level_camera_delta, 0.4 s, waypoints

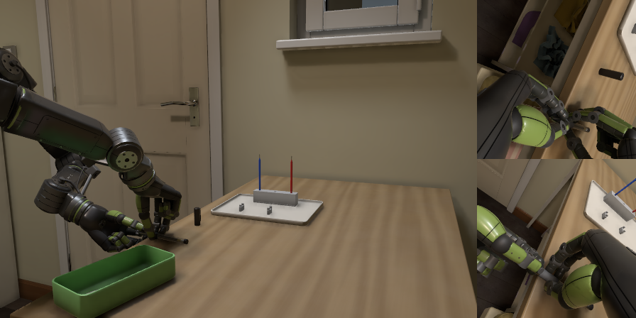R -182 303 858, 0 100 1, 43 -1 90, 6, tips 16 36 124, 24 57 124, 7 56 125, -10 43 56, -22 42 51. L -213 309 877, 87 -2 -49, -29 -83 -48, 1, tips 17 -38 124, 23 -51 124, 6 -57 125, -10 -43 56, -22 -42 51. Base. Camera 317, 0 17 99, 100 2 0

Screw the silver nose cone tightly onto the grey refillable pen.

R498511498500499501494t503530487i497487495m498486493r500500500l500500500 L499504498567499463499t496493498i500501500m500503499r500500500l500500501 B500500500
